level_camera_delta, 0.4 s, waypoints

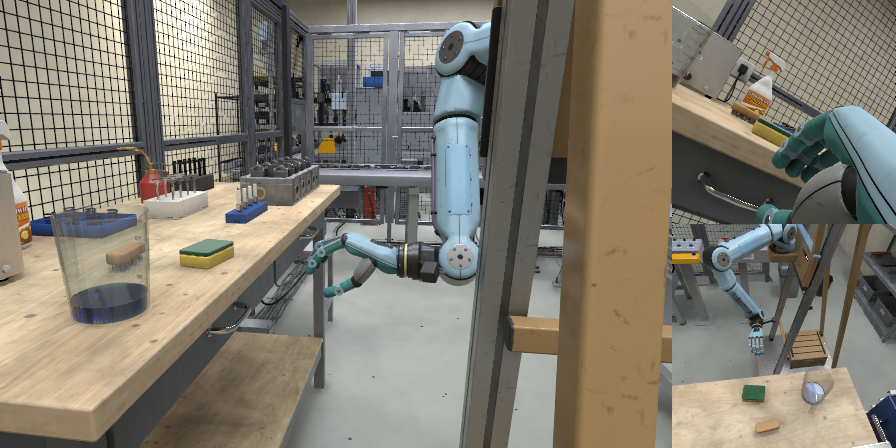R -25 273 792, -78 62 7, -60 -77 22, 33, tips 15 23 124, 21 71 126, 4 71 126, -12 71 122, -28 73 109. Camera 420, 0 21 98, 100 0 0

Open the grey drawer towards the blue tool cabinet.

R516530510514497499501t500500500i500500500m500500500r500500500l500501500
